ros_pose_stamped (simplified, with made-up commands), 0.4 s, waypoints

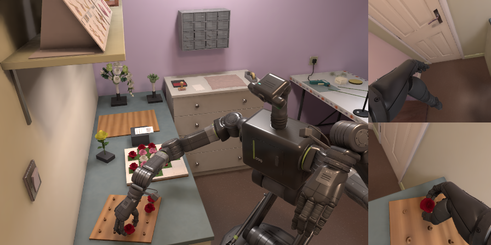R 668 -258 42, 0 0 -100, 100 5 0, 40, tips 15 20 124, 24 73 125, 6 75 125, -9 41 57, -21 41 52. L 454 331 419, 0 0 -100, -100 0 0, 96, tips 15 12 123, 21 -106 124, 4 -106 125, -13 -107 122, -28 -104 102. Base. Camera 1027 518 973, -58 -66 -48, -75 67 -3
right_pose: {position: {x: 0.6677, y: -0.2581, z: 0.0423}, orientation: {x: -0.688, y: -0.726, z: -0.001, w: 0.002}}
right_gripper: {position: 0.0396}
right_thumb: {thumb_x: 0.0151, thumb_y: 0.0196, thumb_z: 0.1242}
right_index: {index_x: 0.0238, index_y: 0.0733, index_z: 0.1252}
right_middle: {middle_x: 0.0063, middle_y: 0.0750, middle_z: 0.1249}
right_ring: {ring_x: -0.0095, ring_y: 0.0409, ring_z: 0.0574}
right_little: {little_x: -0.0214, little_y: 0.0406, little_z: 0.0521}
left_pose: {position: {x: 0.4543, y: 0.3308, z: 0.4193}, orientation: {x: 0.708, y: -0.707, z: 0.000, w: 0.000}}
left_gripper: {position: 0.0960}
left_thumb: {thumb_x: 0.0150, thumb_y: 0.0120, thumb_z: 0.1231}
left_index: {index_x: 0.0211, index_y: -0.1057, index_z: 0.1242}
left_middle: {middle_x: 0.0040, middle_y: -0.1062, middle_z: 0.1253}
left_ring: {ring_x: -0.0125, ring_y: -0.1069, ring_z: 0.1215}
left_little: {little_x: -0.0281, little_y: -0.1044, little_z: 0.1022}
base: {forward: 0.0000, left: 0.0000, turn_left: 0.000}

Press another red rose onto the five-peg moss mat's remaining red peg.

right_pose: {position: {x: 0.6499, y: -0.2710, z: 0.1029}, orientation: {x: -0.677, y: -0.736, z: -0.001, w: 0.002}}
right_gripper: {position: 0.0249}
right_thumb: {thumb_x: 0.0171, thumb_y: 0.0366, thumb_z: 0.1212}
right_index: {index_x: 0.0226, index_y: 0.0641, index_z: 0.1232}
right_middle: {middle_x: 0.0062, middle_y: 0.0666, middle_z: 0.1227}
right_ring: {ring_x: -0.0105, ring_y: 0.0432, ring_z: 0.0556}
right_little: {little_x: -0.0213, little_y: 0.0412, little_z: 0.0507}
left_pose: {position: {x: 0.4543, y: 0.3312, z: 0.4193}, orientation: {x: 0.708, y: -0.707, z: 0.000, w: 0.000}}
base: {forward: -0.0001, left: 0.0001, turn_left: 0.000}
